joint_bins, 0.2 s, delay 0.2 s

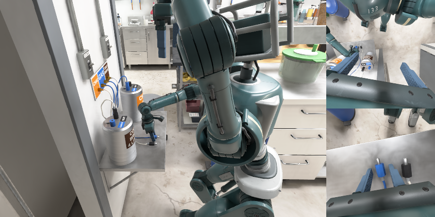R joints 56 24 -73 75 65 -95 24, 467 -150 14, -19 -8 -98, -39 92 0, 42. L joints 169 26 -113 83 -22 115 -122, 259 127 636, 0 0 -100, 0 100 0, 110. Torso joints 324. Base. Camera 55 682 785, 33 -79 -52, -93 -37 -2

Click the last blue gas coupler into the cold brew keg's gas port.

128 128 128 128 128 128 128 9 128 128 128 128 128 128 128 255 128 128 128 128
